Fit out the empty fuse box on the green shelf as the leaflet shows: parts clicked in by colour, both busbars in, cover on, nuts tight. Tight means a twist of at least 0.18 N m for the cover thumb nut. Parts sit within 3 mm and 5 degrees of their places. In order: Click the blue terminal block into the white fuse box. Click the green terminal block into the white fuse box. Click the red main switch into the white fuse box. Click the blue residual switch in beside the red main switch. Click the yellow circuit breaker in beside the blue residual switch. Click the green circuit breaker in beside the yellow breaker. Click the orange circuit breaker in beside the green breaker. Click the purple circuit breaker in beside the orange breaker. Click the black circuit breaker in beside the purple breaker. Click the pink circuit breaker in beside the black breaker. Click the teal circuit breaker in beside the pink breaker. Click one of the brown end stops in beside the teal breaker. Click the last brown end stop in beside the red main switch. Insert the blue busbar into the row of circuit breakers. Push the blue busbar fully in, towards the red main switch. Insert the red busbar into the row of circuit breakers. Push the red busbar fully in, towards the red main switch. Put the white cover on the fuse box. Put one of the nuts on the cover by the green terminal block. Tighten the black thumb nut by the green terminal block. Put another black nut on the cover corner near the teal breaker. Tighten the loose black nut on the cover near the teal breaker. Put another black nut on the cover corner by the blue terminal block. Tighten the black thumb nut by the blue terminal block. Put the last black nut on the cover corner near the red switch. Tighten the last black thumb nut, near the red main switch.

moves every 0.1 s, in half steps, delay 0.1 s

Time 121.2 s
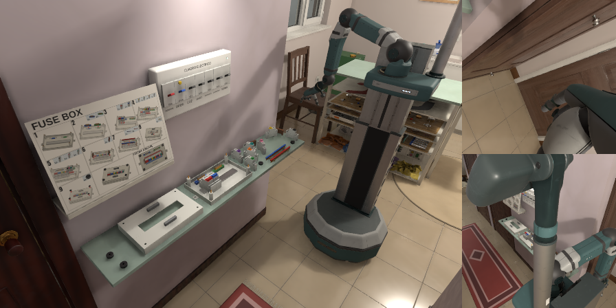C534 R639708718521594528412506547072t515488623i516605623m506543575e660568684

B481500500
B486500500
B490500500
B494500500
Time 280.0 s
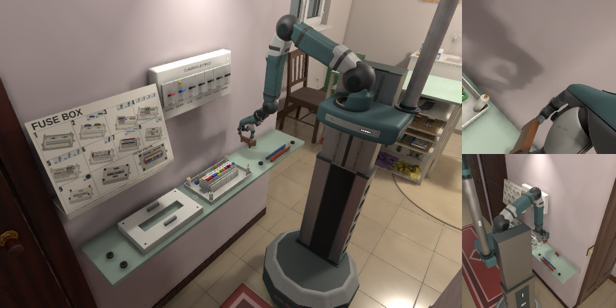C534 R521700583498600502420497560030t515515624i516576625m506544564e558560565

B558500500
Rt503523496m500501499 B553500500
B549500500
B543500500
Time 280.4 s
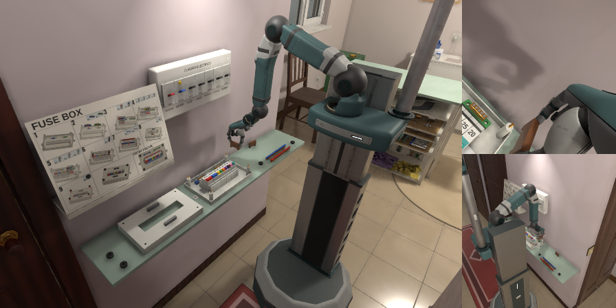C534 R509699570497600500420497560030t516515624i516576625m506545563e542561547

B537500500
B529500500
B520500500
B512500500
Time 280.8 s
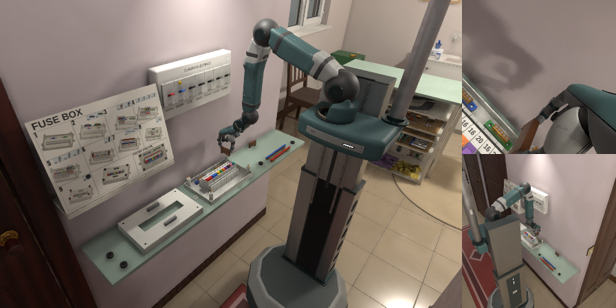C534 R498700558498600501419498559031t516515624i516576625m506545563e530561534

hold
hold
hold
hold
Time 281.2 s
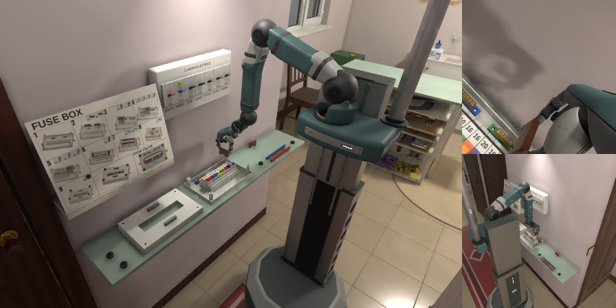C534 R496700556498600501419498559031t516515624i516576625m506545563e528561532

hold
hold
hold
hold
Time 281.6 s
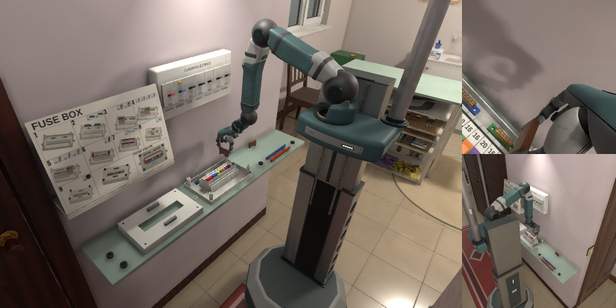C534 R496700556497600501419497559031t516515624i516576625m506545563e528561532

hold
hold
R501512494502508498500
R520526510502512498500
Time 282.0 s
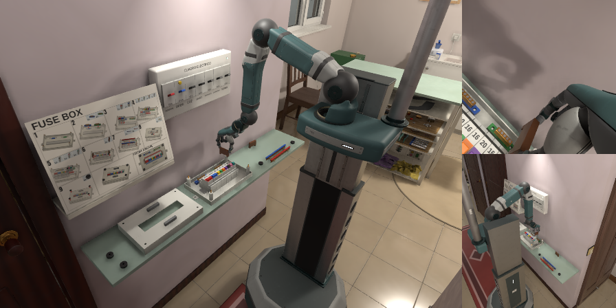C534 R497700556497600501420497559031t516515624i516576625m506545563e528561532

R533546510502514498500
R534560503502514498500
R521566484
R506564467500504498500
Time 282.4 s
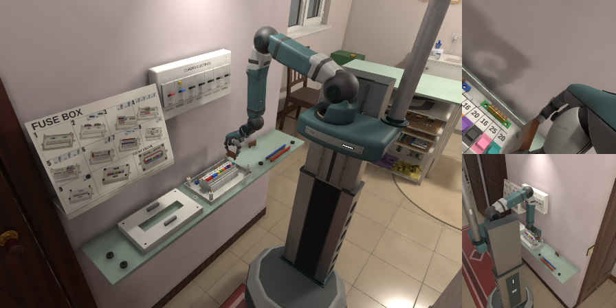C534 R507710562498600501425497566031t516515624i516576625m506545563e531569540

R495554460
R489540461
R484522468
Rt501524495
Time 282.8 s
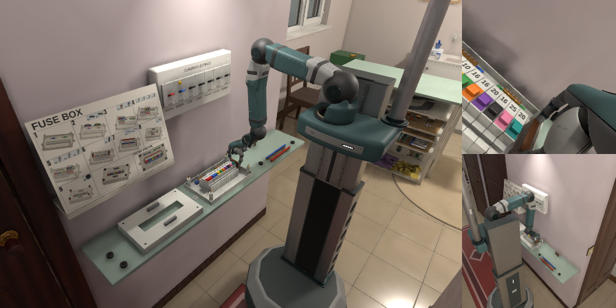C534 R510720559498600501425498567031t516515624i516576625m506545563e529580542

hold
R482502476
R482504476
R479510473
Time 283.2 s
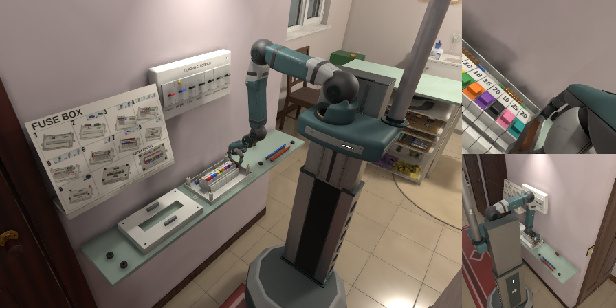C534 R510720559498600501425498567031t516515624i516576625m506545563e529581542

R477514471500502498500
R477516471
R477514473500502500500
R476514475
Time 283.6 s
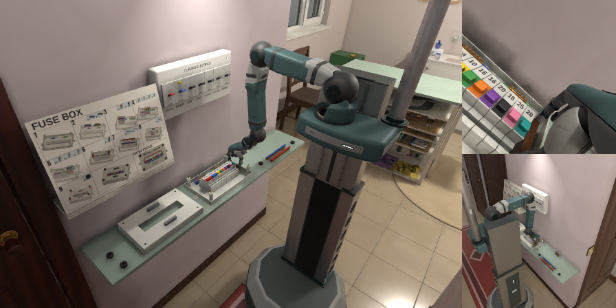C534 R509722557498600500425499567031t516515624i516576625m506545563e528583541

R478514475
R480516476
R480516476
R480516478
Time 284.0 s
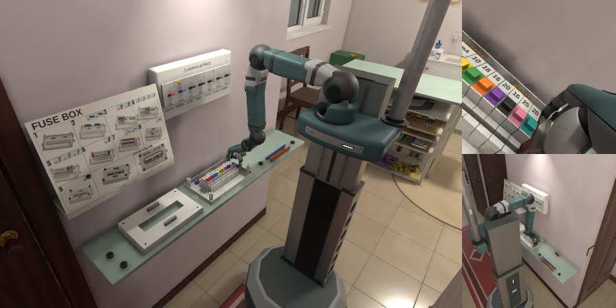C534 R509725557497600499426498567030t516515624i516576625m506545563e528586541

R482516478
R482516476
R482518476
R482518476
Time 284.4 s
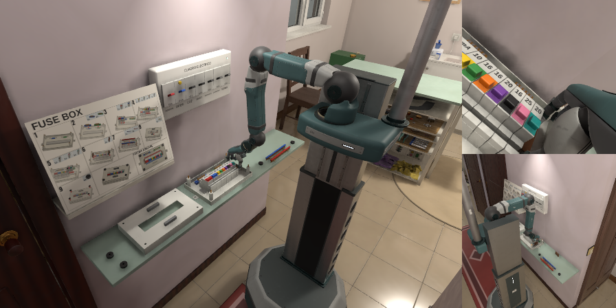C534 R509727557497600500426498567030t516515624i516575625m506545563e527588541

hold
hold
hold
R484512479
R484506479
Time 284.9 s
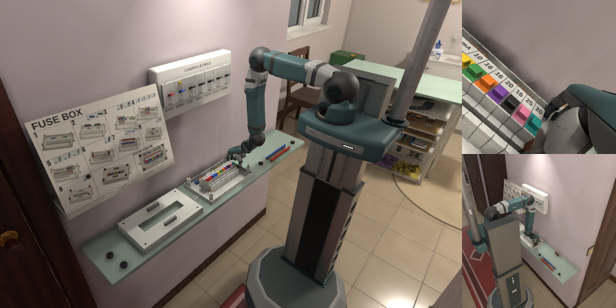C534 R509727557497600500426498567031t516515624i516575625m506545563e527588541

R484504479
R484502479
R484500477
R484500477
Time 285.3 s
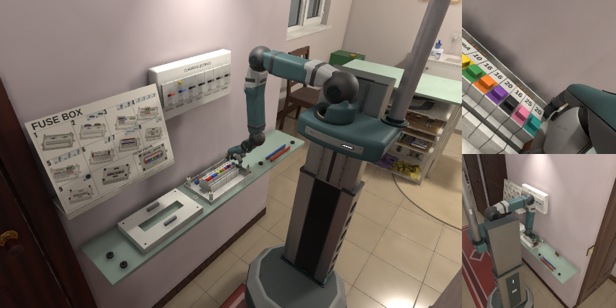C534 R509726557497600500426498567031t516515624i517575625m506545563e527587541

R484498479
R484496479
hold
R484496479
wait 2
R484498479t500512499i500488498
R484502479t499500500i500499500
Rt500498500i500502500
R482498476t500496500i500504500
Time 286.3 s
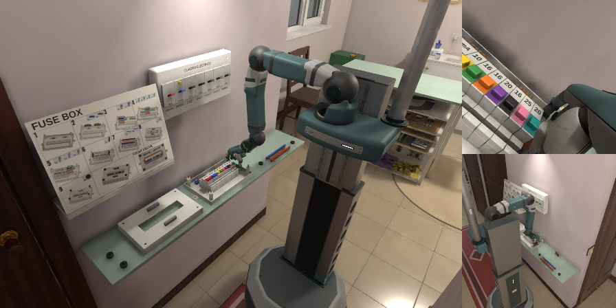C534 R509726557497600500426498567032t516514624i516576625m506545563e527587541

R479476473503498496500t500492500i500509500m500499503
R474452466503494496500t499494500i499509500m500499506
R460442445507482495500i499505500
R443444426510470492500t499500500m500500506
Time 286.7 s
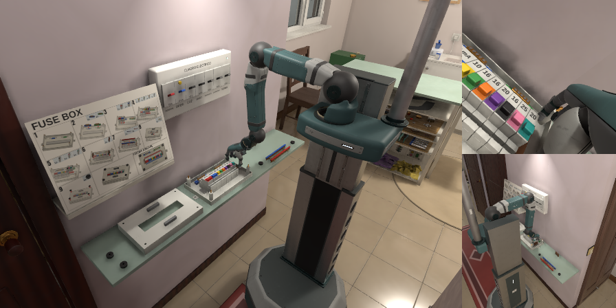C534 R508721556498600500424498565042t516507624i516585626m506544566e527582540

R427454417514462490500m500500506
R415464414516458493500
R408478415516458493500
R404488418517460495500
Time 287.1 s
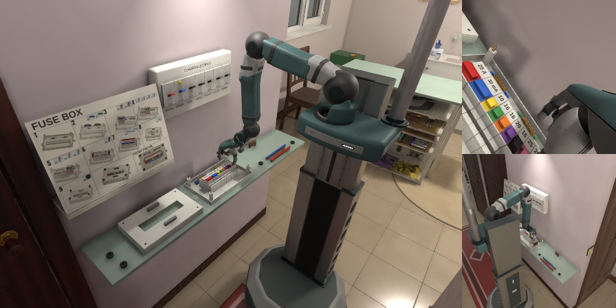C534 R498710546502600509409498542043t515507624i516587626m506544573e522571529

R401498422517460495500
R403502422519462498500
R409506425516466499500
R422506432515472499500
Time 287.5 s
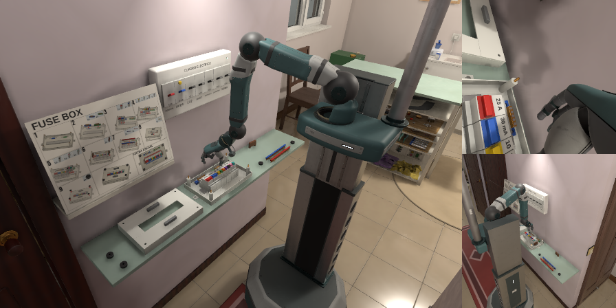C534 R480708536500598521401498513043t515507624i516587626m506544574e516571517

R447506447510482500500
hold
hold
hold
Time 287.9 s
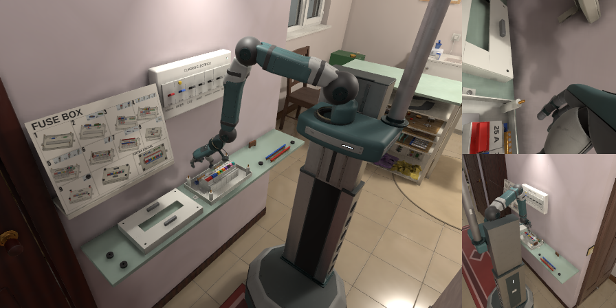C534 R470709530497596527400497498043t515507624i516587626m506544574e513573512

B499500500
B494500500
B488500500
B482500500
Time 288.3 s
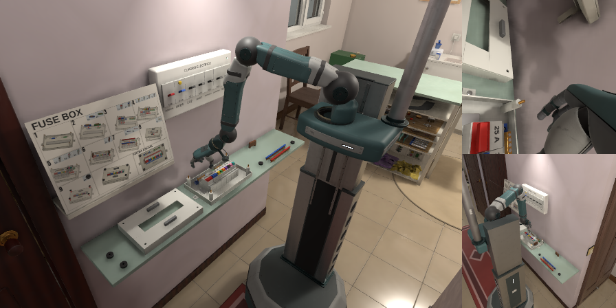C534 R471709531497596527400497498043t515507624i516587626m506544574e514573512

B475500500
B469500501
B463500501
B458500501
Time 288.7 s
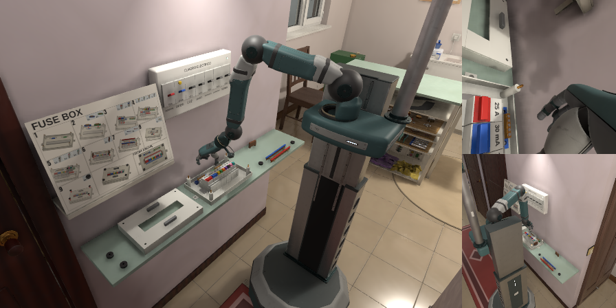C534 R477709538497596527400497498043t515507624i516587626m506544574e520573520

B453500500
B448500500
B444500501
B439500501
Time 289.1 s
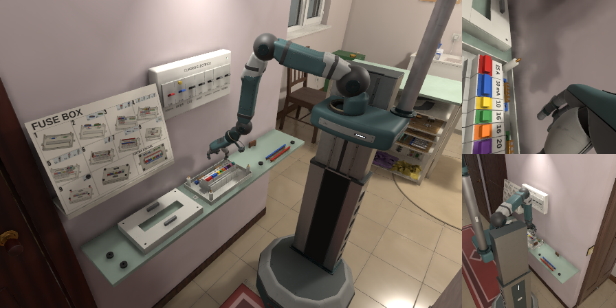C534 R489710550497596528400498498043t515507624i516587626m506544574e533573534

B435500501
R507496507 B431500501
B430500501
B428500501
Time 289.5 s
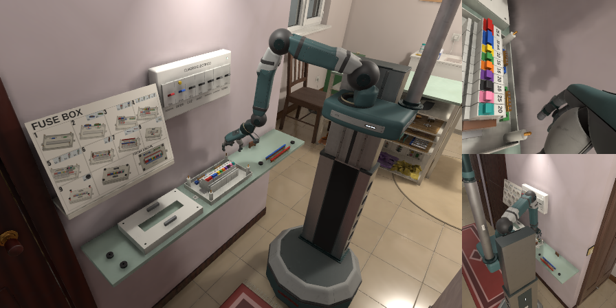C534 R508709570497596527400497498043t515507624i516587626m506544574e552572554

B427500501
B425500501
B424500501
B425500501
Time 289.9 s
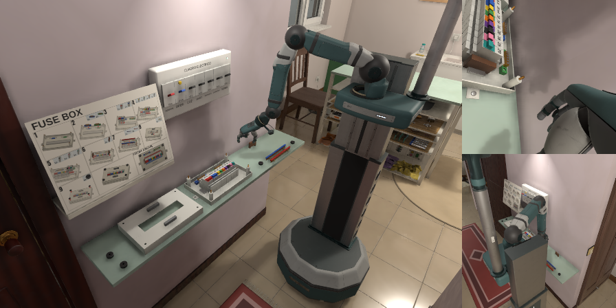C534 R528709593497596528400497498043t515507624i516587626m506544574e572572577

B425500501
B427500501
B427500501
B431500501
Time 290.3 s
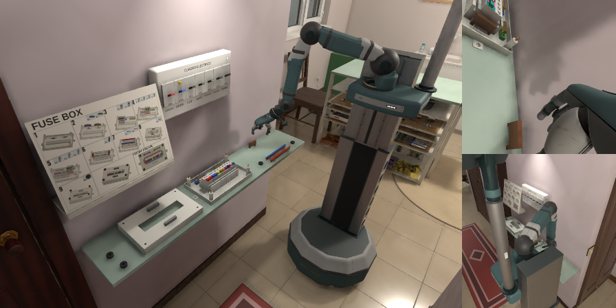C534 R548709616497596528400497497043t515507624i516587626m506544574e593572601

B433500501
B436500501
B440500501
B445500501
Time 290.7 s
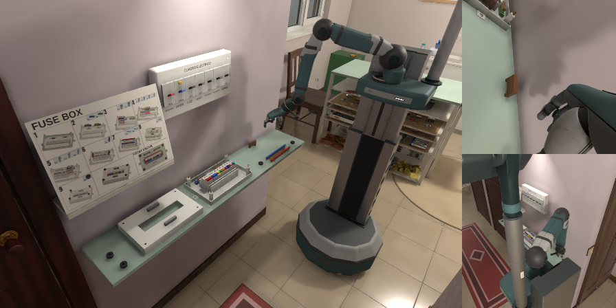C534 R567709637497596528400497497043t515507624i516587626m506544574e612572622

B449500500
B453500500
B459500500
B465500501
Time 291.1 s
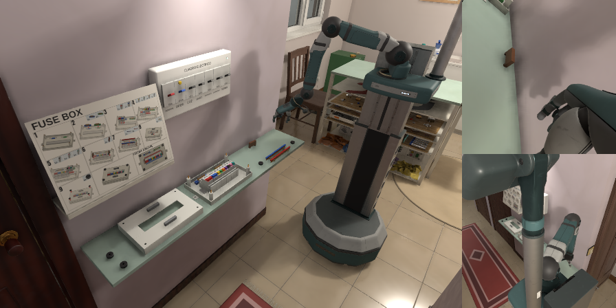C534 R582709654497596528400497497043t515507624i516587626m506544574e626572639

B471500501
B477500500
B483500500
B489500500
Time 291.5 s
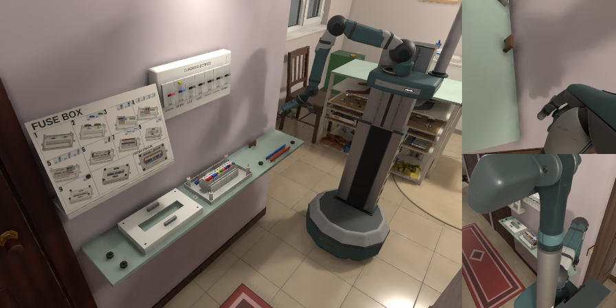C534 R590709663497596528400497497043t515507624i516587626m506544574e635572649

hold
hold
hold
R476502477504490499500
